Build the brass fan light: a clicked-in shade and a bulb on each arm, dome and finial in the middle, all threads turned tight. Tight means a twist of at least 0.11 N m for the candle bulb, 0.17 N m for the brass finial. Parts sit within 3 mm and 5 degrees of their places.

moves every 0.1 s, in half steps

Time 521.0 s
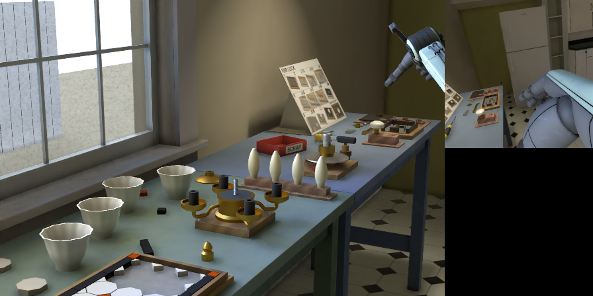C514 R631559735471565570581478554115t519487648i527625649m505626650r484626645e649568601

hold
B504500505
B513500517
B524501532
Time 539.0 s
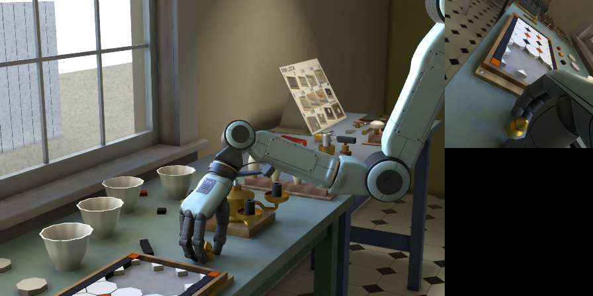C514 R491637589500600500434500425036t519529649i530584650m508583650r486549580e590601611

Rt500508500i500493500m500491500
Rt500511500i500490500m500494500
R498504499t500505500i500496500m500496500
Rt500505500i500496500m500496500
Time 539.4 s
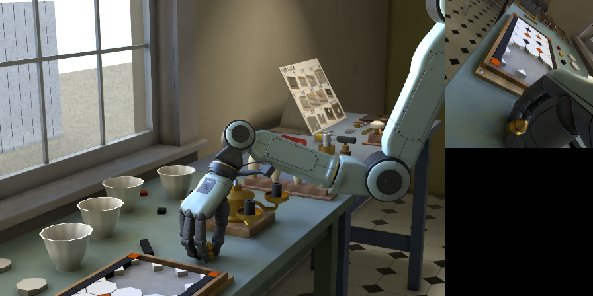C514 R491637589500600500434500425021t519535649i531575650m508575650r486549580e590601611

Rt502517495i499493498m500493497r500500499
Rt504534486i498485494m499486493r500500496
Rt505541481i497482492m499483491
Rt504535484i497483493m499484492r500500496
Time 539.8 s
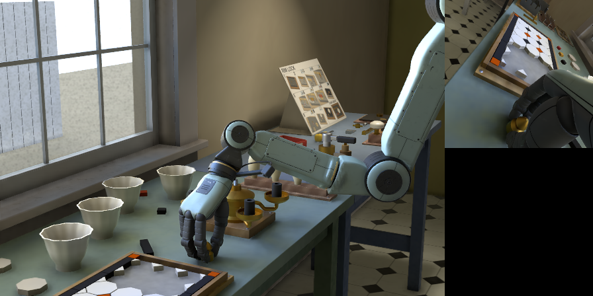C514 R491637589500600500434500425014t520540648i531574649m508573649r486549576e590601611

Rt503534485i497480493m499482492r500500497
Ri497480493r500500497
Rt503532486i497481493r500501497
Rt502529488i496483494m501485493r500501497
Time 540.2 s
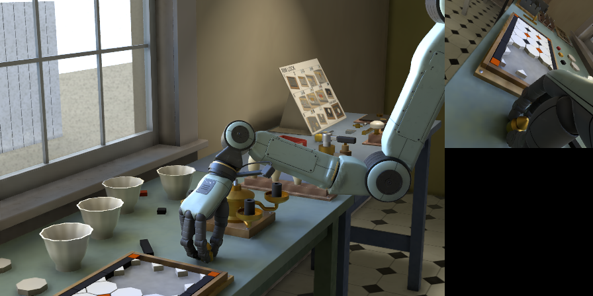C514 R491637589500600500434500425013t520541648i532574649m506573649r486549572e590601611

R500496500t502527490i496485495m501486494r500501497
R500486500t502525490r500501497e500486500
R500474500t502524491i497485495m500487494e500472500
R500464500t501523492i497486495m500488495r500501498e500462500
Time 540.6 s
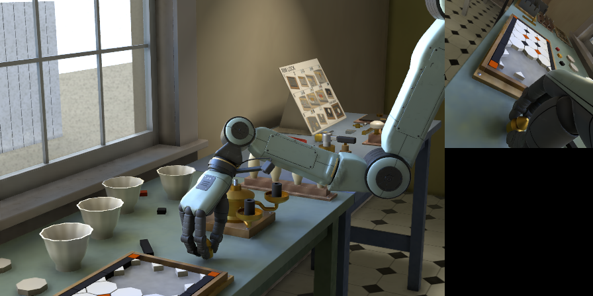C514 R491634589500600500434500425014t520540648i531574650m507573649r486550569e590598611

R502456501t501522492r500501499e500460500
R500448500r500501499e497458501
R500450500i498487496e497458501
R500456500e498458499
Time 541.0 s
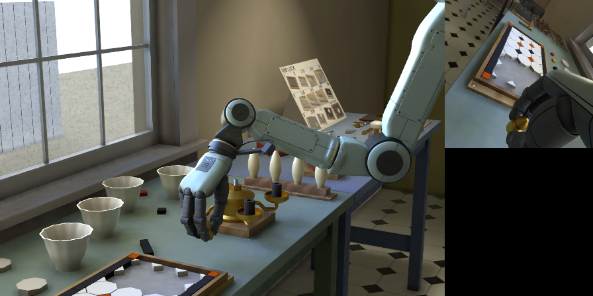C514 R491623589500600500434500425014t520540648i531574650m507573649r486552567e590589611

R500460500t501523491i497486495m500487494e500458500
R500460500e500458500
R500458500e500458500
R500458500e500458500
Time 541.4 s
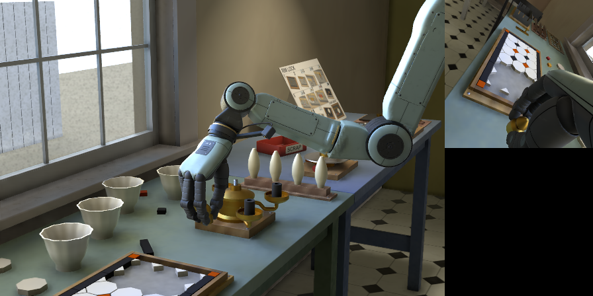C514 R491614589500600500434500425014t520540648i531574650m507573649r486552567e590580611

R500460500t501525491i497485495m500486494e500458500
R500460500t502526491e500458500
R500458500e500458500
R500458500e500458500
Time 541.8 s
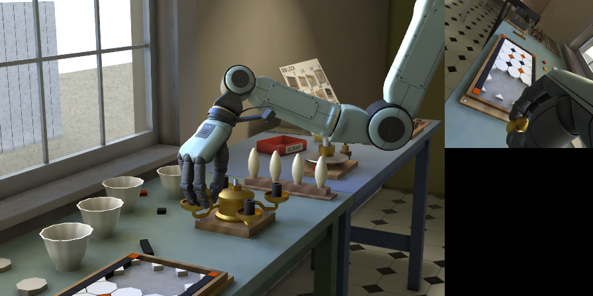C514 R491605589500600500434500425014t520540648i531574650m508573649r486552567e590570611

R500458500t501525491e500458500
R500458500e500458500
R500456500t501524491i497486495m500487494e500458500
R500458500t501523492i497487495e500458500
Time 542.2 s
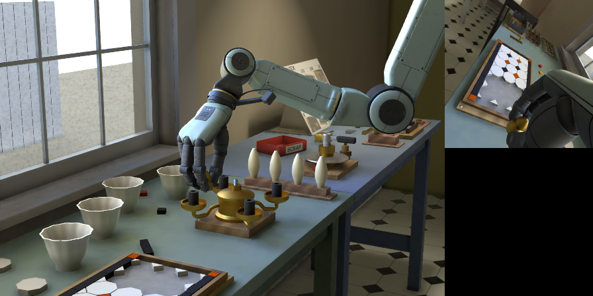C514 R491596589500600500434500425014t519540648i531574650m508573649r486552567e590561611

R500460500m500488494e500458500
R501460498t501522492e500460500
R501462498e500460500
R500470500e503460499
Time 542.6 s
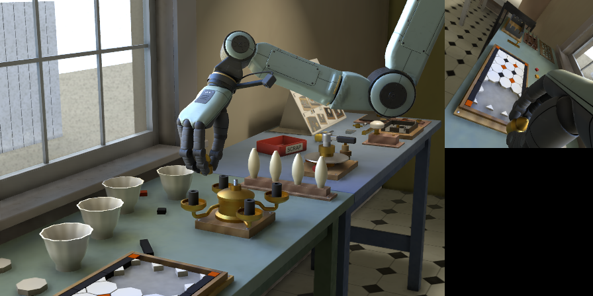C514 R491587589500600500434500425015t519540648i531574649m508573649r486552567e590552611

R502482501t501524491i497486495m500487494e503470499
R502492501
hold
hold
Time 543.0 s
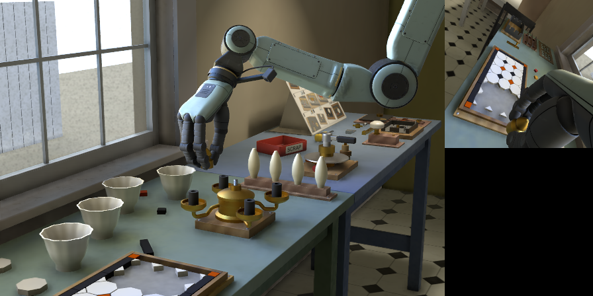C514 R491585589500600500434500425015t519540648i531573649m508573649r486552567e591548611

hold
R506500528500476500500
R514504555499450502500
R517512572497440501500
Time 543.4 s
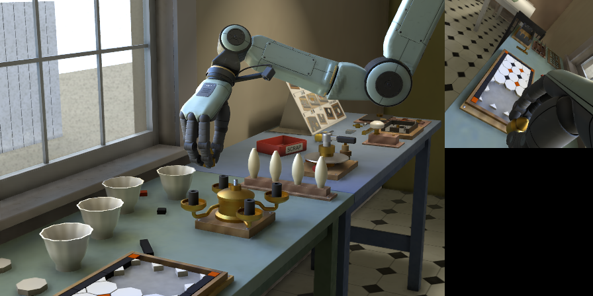C514 R493585595499600500449500414015t519539648i531573649m508573649r486552567e587547614

R520518578498438499500
R523522592500442500500
R527526607499450502500
R532528615498454499500
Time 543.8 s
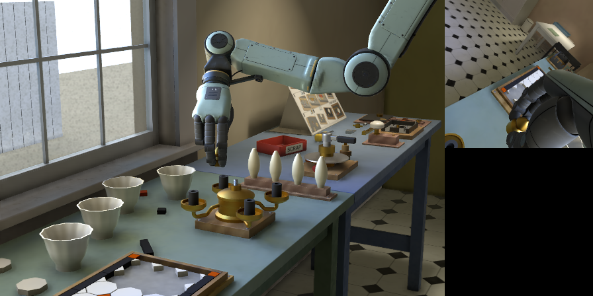C514 R498590614498600498489498401015t519540648i531573649m508573649r486552567e579543623

R531530616500454500500
R527534614500454500500
R526540606500452500500
R522542579500448500500
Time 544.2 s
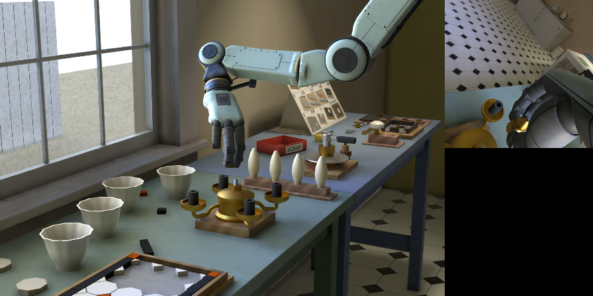C514 R504598638498600496524497403015t519539648i531573649m508573649r486552567e571536634

R514540548501442498500
R506528523501438498500
R500518507503436499500
R500510500503434499500
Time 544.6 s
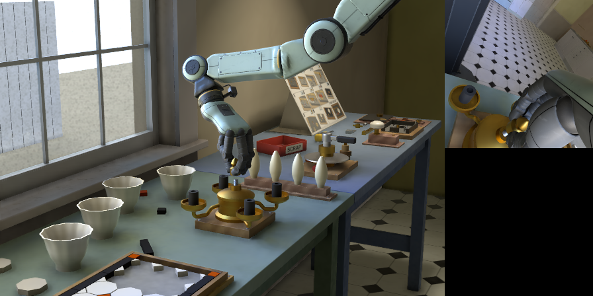C514 R506605645500600495564496423015t519539648i531573649m508573649r486552567e559526637

R501506498503438499500
R500502500501462498500
R500500500501486498500
hold
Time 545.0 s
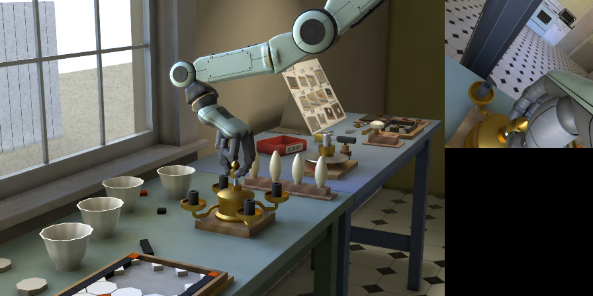C514 R506606645502600496584496445015t519539648i531573649m508573649r486552567e553521634

R501500498
hold
R501500498500494500500
R501502498500488500500
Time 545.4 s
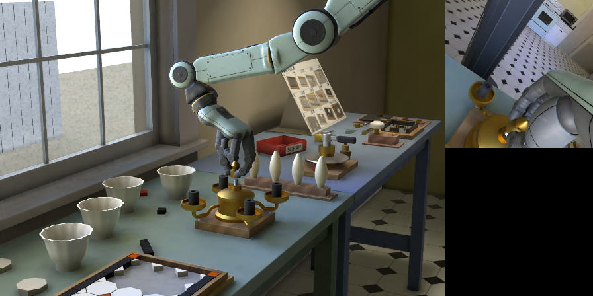C514 R506606645502600496585496447015t519540648i531573649m508573649r486552567e553521633

R501504498500496500500
R500504500500508500500
R500504500500516500500
R500504500500522500500
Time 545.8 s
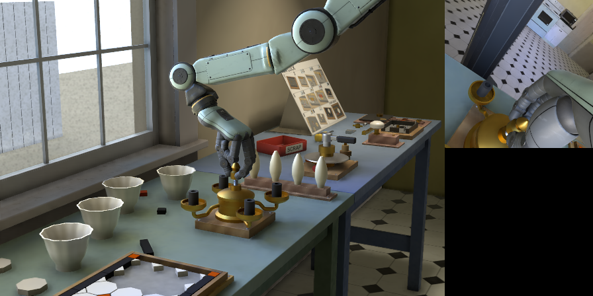C514 R506607645502600496583496444015t519539648i531573649m508573649r486552567e553521634

R502508501499524502500
R500510500499524502500
R500512500500522500500
R500510500500520500500
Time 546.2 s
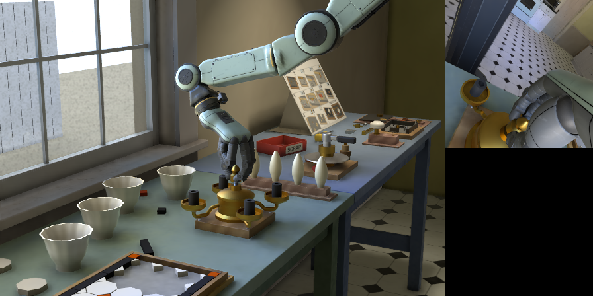C514 R506609645501600496572496430015t519539648i531573649m508573649r486552567e555522636

R500506500499514502500
hold
R501504498500500500500
hold
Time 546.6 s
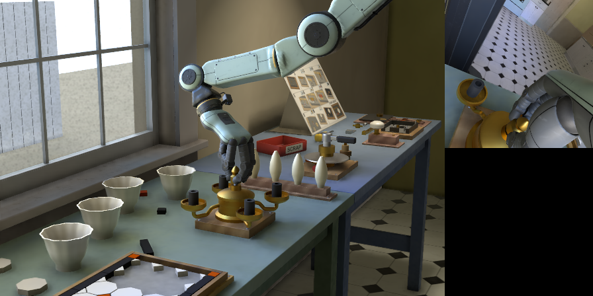C514 R506610645500600495567496426015t519539648i531573649m508573649r486552567e556523637

hold
hold
R500504500500506500500
R502504501500538500500
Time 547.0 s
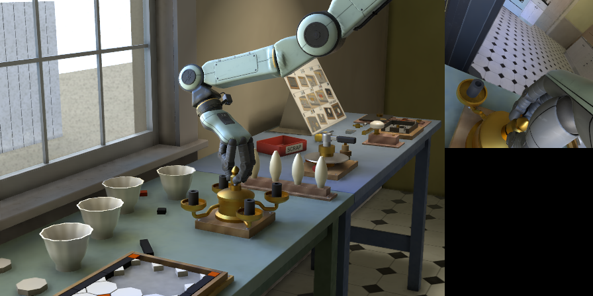C514 R506610645501600495566496425015t519539648i531573649m508573649r486552567e556523637

R503504499500572500500
R503504499499588502500
R503504499499592502500
R503504499500594500500
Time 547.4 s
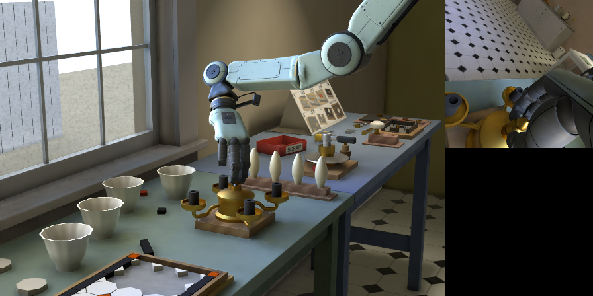C514 R507610645498600496511496401015t519539648i531573649m508573649r486552567e573536637

R504504498500594500500t502525491i497485495m500486494
R502504497499594502500
R502504497499594502500
R502504497502590501500t502525491
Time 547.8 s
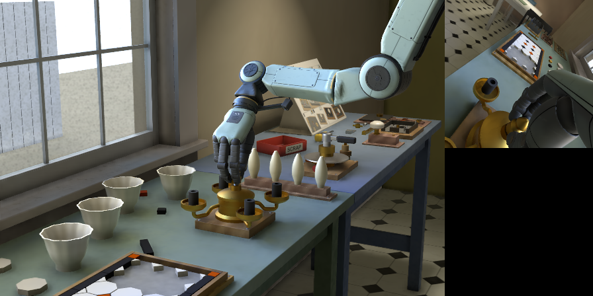C514 R507610645496600498443496418015t519539648i531573649m508573649r486552567e594548628

R502504497502582501500
R502504497502576501500t502523492i497486495m499488494
R501504496500572500500
R501504496499566502500
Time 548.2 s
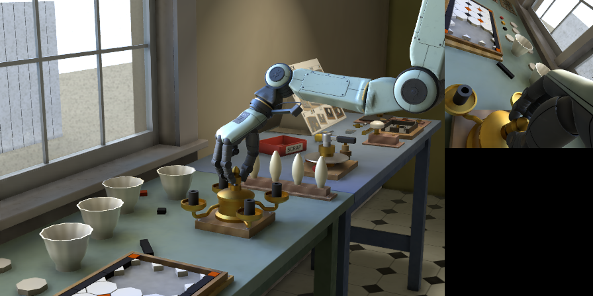C514 R507610645496600501407496463014t519539648i531573649m507573649r486552567e610553617

R499504497501560503500
R499504497502556501500t502524492m500487494
R499504497503554499500
R499504497502550501500
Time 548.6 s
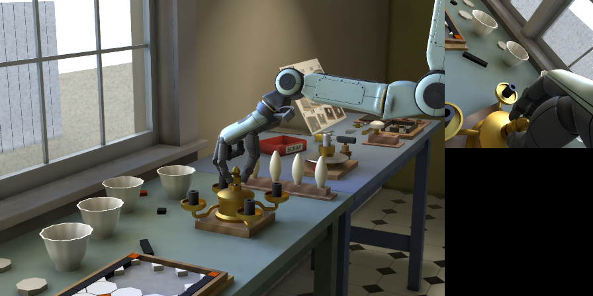C514 R507610644496600503400496506014t519539648i531573649m507573649r486552567e619554612

R501504498502548501500
R501504498500548500500
R499504497500548500500
R498504499501548498500
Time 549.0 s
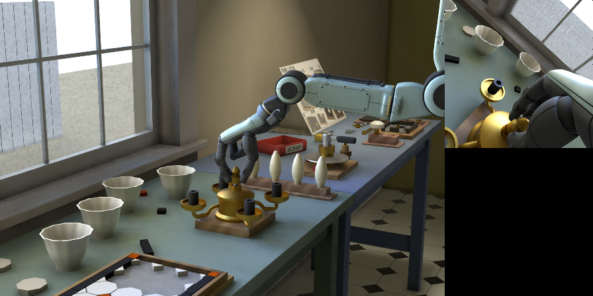C514 R507610644497600503409496541014t518539648i531573649m507573649r486552567e621554610

R498504499501550498500
R499504497503552499500
R498504499502554501500
R498504499500558500500
